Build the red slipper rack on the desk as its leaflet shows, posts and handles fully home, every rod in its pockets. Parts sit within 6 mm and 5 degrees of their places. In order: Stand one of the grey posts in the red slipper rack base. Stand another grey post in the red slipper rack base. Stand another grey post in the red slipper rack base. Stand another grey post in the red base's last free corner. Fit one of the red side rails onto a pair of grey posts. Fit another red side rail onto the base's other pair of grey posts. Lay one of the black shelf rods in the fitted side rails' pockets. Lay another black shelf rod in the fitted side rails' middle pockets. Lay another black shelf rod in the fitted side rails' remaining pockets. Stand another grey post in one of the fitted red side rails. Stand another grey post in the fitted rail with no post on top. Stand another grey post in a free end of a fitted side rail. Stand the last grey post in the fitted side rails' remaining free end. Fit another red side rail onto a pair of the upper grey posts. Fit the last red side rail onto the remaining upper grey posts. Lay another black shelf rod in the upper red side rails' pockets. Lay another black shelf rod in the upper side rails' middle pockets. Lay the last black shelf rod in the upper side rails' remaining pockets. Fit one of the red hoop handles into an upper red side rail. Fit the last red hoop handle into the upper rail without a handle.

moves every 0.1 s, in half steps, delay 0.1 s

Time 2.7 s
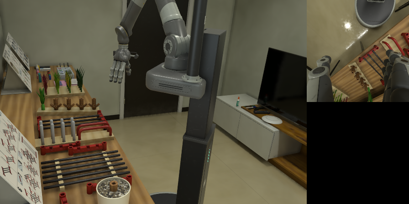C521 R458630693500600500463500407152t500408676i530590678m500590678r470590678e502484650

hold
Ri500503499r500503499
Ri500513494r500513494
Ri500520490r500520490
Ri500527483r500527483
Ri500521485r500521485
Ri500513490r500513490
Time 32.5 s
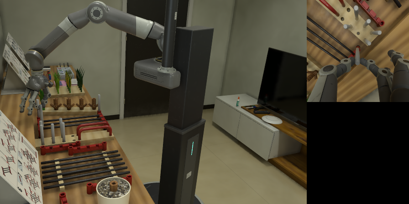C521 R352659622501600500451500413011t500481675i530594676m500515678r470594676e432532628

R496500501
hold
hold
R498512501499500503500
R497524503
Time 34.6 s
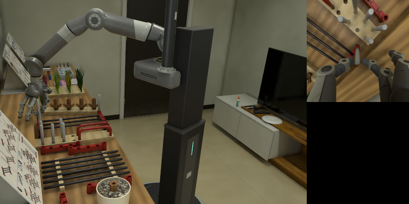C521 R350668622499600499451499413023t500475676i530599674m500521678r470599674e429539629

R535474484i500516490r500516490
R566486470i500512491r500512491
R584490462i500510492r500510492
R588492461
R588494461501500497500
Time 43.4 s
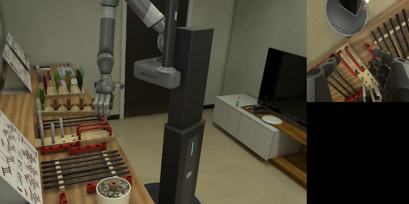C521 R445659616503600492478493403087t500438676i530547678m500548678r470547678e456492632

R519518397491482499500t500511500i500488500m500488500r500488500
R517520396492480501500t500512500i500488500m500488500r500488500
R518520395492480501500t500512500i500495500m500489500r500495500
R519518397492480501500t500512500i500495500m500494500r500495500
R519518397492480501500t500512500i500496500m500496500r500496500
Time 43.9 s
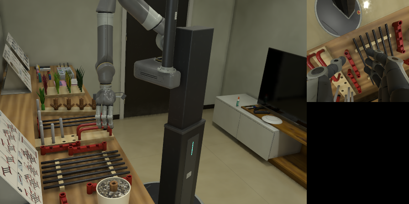C521 R450664587506599486496486401053t500454676i530530678m500530678r470530678e452499616

R517520396492482501500t500512500
R517520396492482502500t500501500i500499500r500499500
R518518395490482503500t500503499i500497499m500497499r500497499
R519518397490482503500t500506500i500499500m500499500r500499500
R517518398492484501500t500505500
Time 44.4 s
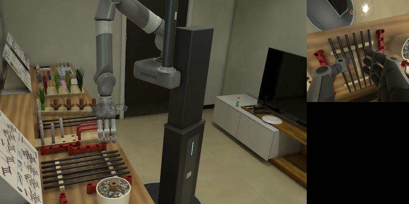C521 R455670557508598480514479403038t500465676i530526678m500526678r470526678e452507599

R517518396492484501500t500505500m500501500
R518520395492484502500i500499500m500499500r500499500
R520524399492484502500i500501500m500501500r500501500
R516540413492486502500
R511560431494488502500i500501500m500501500r500501500
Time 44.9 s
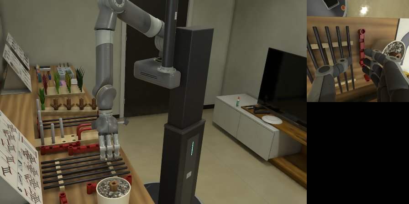C521 R460675529511596475530473408031t500471676i530526678m500526678r470526678e455517583

R506564460496492501500
R502552487
R500530500
hold
R501500502498500501500
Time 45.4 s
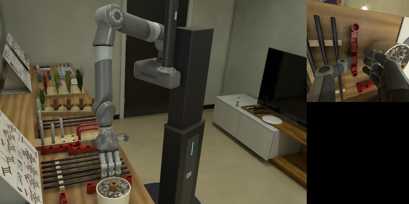C521 R462689519512596474535471411032t500471676i530526678m500526678r470526678e454531574

hold
R499500503
R501512502500498500500
R505526503500496500500
R506540504
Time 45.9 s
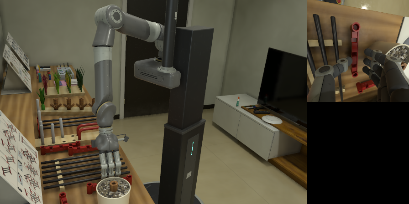C521 R462690519511596473536471412032t500471676i530526678m500526678r470526678e453533575

R503548503
R500546500
R500538500
R501524502
hold
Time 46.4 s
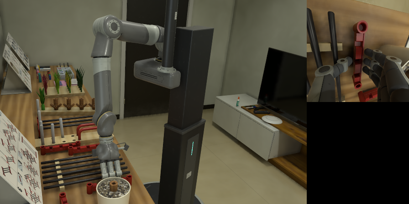C521 R463702519512596473537471412032t500471676i530526678m500526678r470526678e452543573

hold
Rt500501501i500497500m500497500r500497500
Rt500504500i500495500m500495500r500495500
Rt500504500i500495500m500495500r500495500
Rt500505500i500495500m500495500r500495500
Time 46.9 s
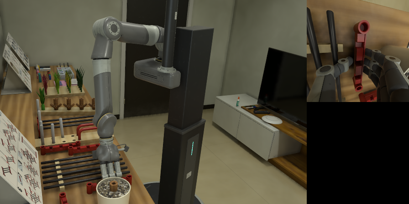C521 R463703519512596473537471412026t500474676i530523678m500523678r470523678e452544572

Rt500504500i500495500m500495500r500495500
Rt500499500i500495500m500495500r500495500
Rt500502499i500499499m500499499r500499499
R500500500t500506498i500499499m500499499r500499499
Rt500509497i500498499m500498499r500498499
R500484500i500497499m500497499r500497499
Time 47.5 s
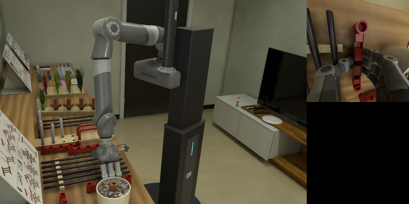C521 R463703519512596473537471412020t500476676i530520678m500520678r470520678e452544572

R500462500500504500500
R494436506503510501500i500496499m500496499r500496499
R488414514504516501500
R475406527504520499500
R460412540504520499500
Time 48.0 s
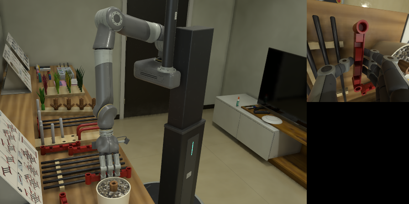C521 R461690521509596474531472409019t500477675i530519678m500519678r470519678e455531574

R446428553506522498500
R436444563506522498500
R431462571504524499500
R425474575504524499500
R425482575504526501500e486480547
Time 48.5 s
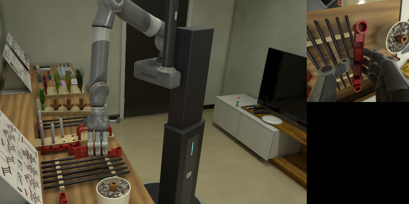C521 R446672536505597475510475404019t500477675i530519678m500519678r470519678e453513589

R425484575504526501500e489482544
R425486575504526501500e488486546
R424486575503528501500e486488549
R425486575502528499500e488490546
R425486575503528501500e489492544
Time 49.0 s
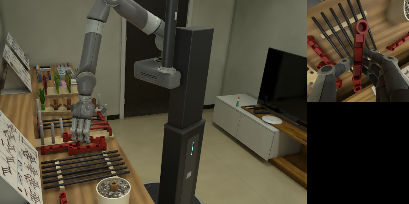C521 R425667556499598478486478403019t500477675i530519678m500519678r470519678e449509603

R425484575503528501500e491492543
R425484575503528501500
R424484575503528501500
R426486577501528502500
R425486575501528502500
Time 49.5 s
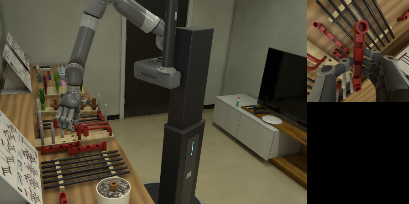C521 R404663577493598481461480410019t500477675i530519678m500519678r470519678e446507615

R426486577501528502500
R425484575501528502500
R425484575499528504500
R425486575499528504500
R425486575499526503500
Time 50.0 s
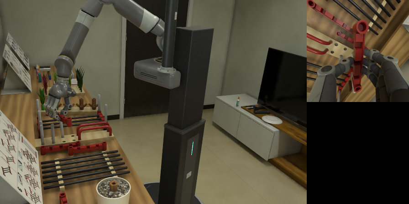C521 R383659598486598484438479424019t500477675i530519678m500519678r470519678e443508625

R425484575499526503500
R426484577499526503500e487518523
R425484575497524505500e486520521
R425486575497524505500
R425486575497524503500
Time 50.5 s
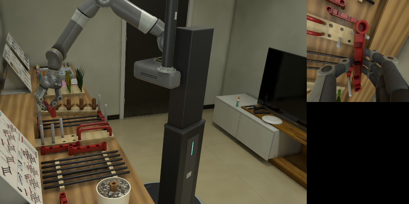C521 R362655619480597486422476442019t500477675i530519678m500519678r470519678e440513633

R424484577499522503500
R427486574499520503500
R431492571497518505500
R450508548497512505500
R476526524499508503500
